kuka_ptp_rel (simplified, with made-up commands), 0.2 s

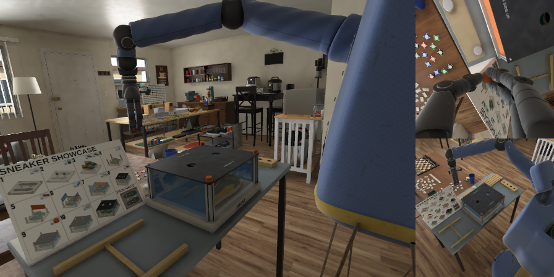R joints 115 0 -121 67 -71 36 -3, 904 99 322, -2 2 -100, -93 37 3, 6, tips 0 -15 175, 15 11 177, -15 15 178. Torso joints 734. Base. Camera 54 610 476, 64 -74 -23, -76 -65 -4

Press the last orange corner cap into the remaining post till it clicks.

PTP_REL {A1 0.55, A2 2.49, A3 3.20, A4 7.92, A5 0.46, A6 -2.90, A7 5.68}
GRIP(0.0)
